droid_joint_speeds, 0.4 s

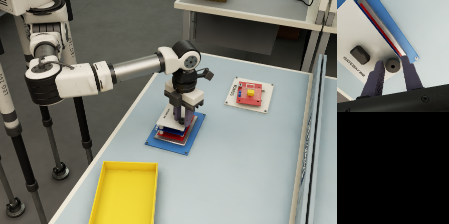R joints 46 97 -85 103 -82 94 -25, 736 50 87, -1 0 -100, 99 -13 -1, 30. Torso joints 619. Base. Camera 1214 -689 837, -45 63 -63, 81 59 1

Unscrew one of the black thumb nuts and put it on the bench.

[0.00, -0.01, 0.01, 0.00, -0.01, 0.02, -0.39, 1.00, 0.000, 0.000, 0.000, 0.000]
